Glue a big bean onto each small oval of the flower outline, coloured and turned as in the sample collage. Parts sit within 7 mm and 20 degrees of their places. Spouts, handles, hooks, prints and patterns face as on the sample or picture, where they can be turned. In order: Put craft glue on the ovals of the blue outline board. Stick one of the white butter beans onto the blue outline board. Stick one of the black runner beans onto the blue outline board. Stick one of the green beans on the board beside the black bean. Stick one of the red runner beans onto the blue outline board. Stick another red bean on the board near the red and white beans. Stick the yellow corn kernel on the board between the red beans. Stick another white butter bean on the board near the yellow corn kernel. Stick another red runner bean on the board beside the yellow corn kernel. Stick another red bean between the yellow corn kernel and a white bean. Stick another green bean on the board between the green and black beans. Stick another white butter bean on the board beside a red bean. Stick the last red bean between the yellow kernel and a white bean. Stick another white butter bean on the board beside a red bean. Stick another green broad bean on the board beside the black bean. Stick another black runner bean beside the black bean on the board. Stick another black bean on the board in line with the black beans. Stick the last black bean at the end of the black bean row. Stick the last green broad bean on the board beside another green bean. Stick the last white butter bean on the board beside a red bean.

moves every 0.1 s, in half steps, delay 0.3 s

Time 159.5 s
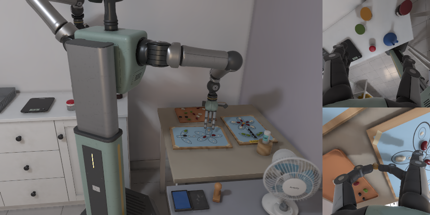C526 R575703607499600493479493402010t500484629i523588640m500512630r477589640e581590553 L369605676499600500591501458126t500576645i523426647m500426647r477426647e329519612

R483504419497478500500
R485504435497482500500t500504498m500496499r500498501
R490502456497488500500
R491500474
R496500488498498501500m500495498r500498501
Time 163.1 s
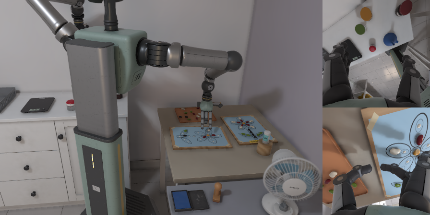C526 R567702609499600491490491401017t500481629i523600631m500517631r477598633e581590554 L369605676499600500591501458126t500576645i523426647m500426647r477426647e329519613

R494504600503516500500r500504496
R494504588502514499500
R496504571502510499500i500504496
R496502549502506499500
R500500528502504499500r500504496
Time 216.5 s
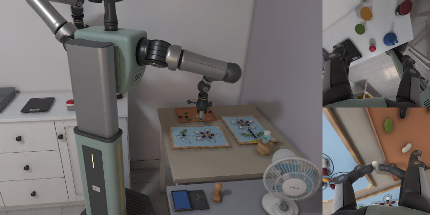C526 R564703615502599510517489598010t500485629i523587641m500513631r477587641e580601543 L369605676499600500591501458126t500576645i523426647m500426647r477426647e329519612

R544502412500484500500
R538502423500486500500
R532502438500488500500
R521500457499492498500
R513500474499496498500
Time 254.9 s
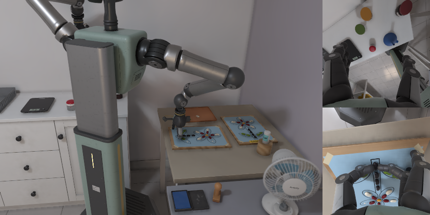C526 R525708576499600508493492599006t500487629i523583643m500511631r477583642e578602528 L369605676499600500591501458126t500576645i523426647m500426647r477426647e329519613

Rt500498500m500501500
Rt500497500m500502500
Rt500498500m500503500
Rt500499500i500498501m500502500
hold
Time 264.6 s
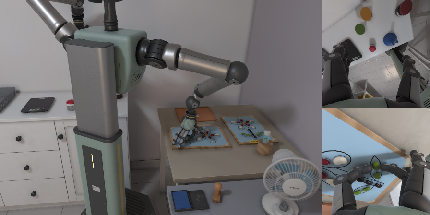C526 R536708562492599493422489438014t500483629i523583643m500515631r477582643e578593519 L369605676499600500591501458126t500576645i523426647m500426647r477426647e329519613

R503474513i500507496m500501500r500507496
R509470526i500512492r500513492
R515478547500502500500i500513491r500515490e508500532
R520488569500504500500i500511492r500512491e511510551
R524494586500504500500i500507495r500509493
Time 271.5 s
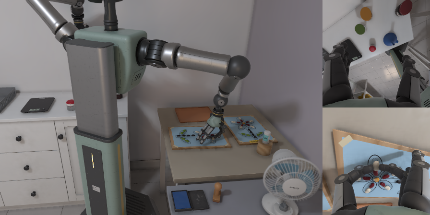C526 R572704564490599496408490463010t500485629i523586642m500513631r477583643e576584511 L369605676499600500591501458126t500576645i523426647m500426647r477426647e329519613

R499510498
R498520501
R498520501m500494496r500499500
R499514498t500502499m500495497
R499506498t500501500m500498499r500501500
Rt500499500m500500501r500500501
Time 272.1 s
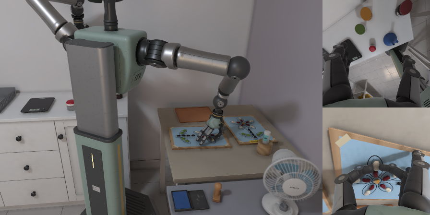C526 R571707564490599496408490463010t500485629i523586642m500513631r477583643e577585513 L369605676499600500591501458126t500576645i523426647m500426647r477426647e329519613

Rm500501500r500500501
Rt500498500m500501500r500499500
Rm500502500r500499500
Rt500497500m500503500
Rt500498500
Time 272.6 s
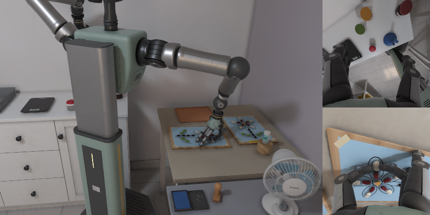C526 R571708564490599496408489463011t500484629i523586642m500513631r477584643e577586513 L369605676499600500591501458126t500576645i523426647m500426647r477426647e329519613

R499498498t500499500m500502500
R499490498
R502480499502500499500t500499500m500501500r500498501
R504464499t500496500i500506496m500505500r500506496
R509450495t500492501i500510493m500508500r500513492
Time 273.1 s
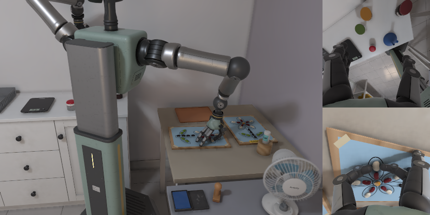C526 R571708564490599496408489463017t500482628i523586642m500516631r477584643e577586513 L369605676499600500591501458126t500576645i523426647m500426647r477426647e329519613

R521442494t500489501i500513491m500511500r500513491
R538436492500500497500t500488501m500511500r500512491
R555434491500500497500t500487504i500507494m500512504r500509493
R564438489500500497500t500487508m500512508
R562446488500500497500t500487512i500504496m500510511r500504497
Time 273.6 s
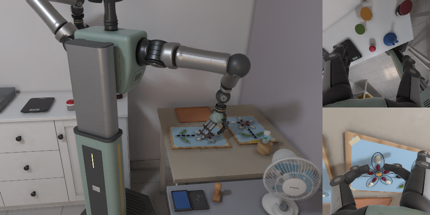C526 R575696564491600497408490463033t500474629i523597634m500525631r477594636e575582508 L369605676499600500591501458126t500576645i523426647m500426647r477426647e329519613

R551454489t500487513m500509511
R535470492t500488509m500511508
R522482495t500488505i500502498m500512505
R509492498502500499500t500489502m500512502
Rt500489500m500511500
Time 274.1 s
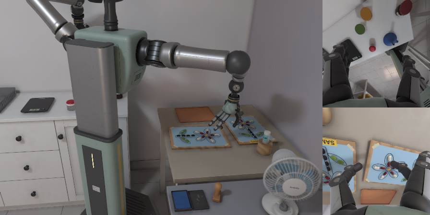C526 R590683561493600497407492463065t500457640i523599632m500541642r477603629e573577503 L369605676499600500591501458126t500576645i523426647m500426647r477426647e329519613

Rt500489499i500502498m500511500
Rt500489499m500512500
Rt500488500m500512500
Rt500488500m500511500
Rt500492500m500508500
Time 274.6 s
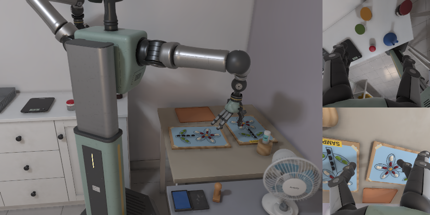C526 R593681561493600498407493463103t500439645i523597634m500560647r477603629e572576502 L369605676499600500591501458126t500576645i523426647m500426647r477426647e329519613

Rt500495500
hold
hold
hold
hold
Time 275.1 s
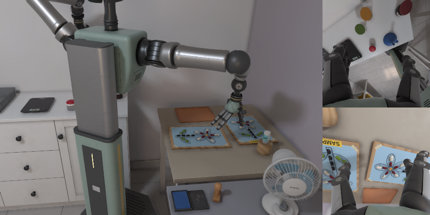C526 R593681561493600498407493463126t500426645i523596635m500574647r477603629e572576502 L369605676499600500591501458126t500576645i523426647m500426647r477426647e329519613

hold
hold
hold
hold
hold
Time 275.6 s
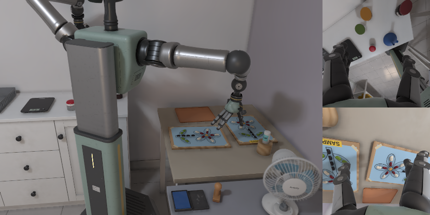C526 R593681561493600498407493463126t500425645i523596635m500574647r477603629e572576502 L369605676499600500591501458126t500576645i523426647m500426647r477426647e329519613

hold
hold
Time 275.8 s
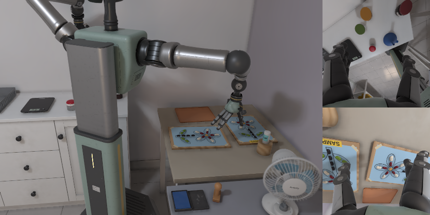C526 R593681561493600498407493463126t500425645i523596635m500574647r477603629e572576502 L369605676499600500591501458126t500576645i523426647m500426647r477426647e329519613

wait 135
Ri500503497
hold
hold
Ri500504496
Ri500505496
hold
hold
Ri500504496
Ri500504496
hold
hold
hold
hold
hold
hold
hold
hold
hold
hold
hold
hold
hold
hold
hold
hold
hold
hold
hold
hold
hold
hold
hold
hold
hold
hold
hold
hold
hold
hold
hold
hold
hold
hold
hold
hold
hold
hold
hold
hold
hold
hold
hold
hold
hold
hold
hold
hold
hold
hold
hold
hold
hold
hold
hold
hold
hold
hold
hold
hold
hold
hold
hold
hold
hold
hold
hold
hold
hold
hold
hold
hold
hold
hold
hold
hold
hold
hold
hold
hold
hold
hold
hold
hold
hold
hold
hold
hold
hold
done
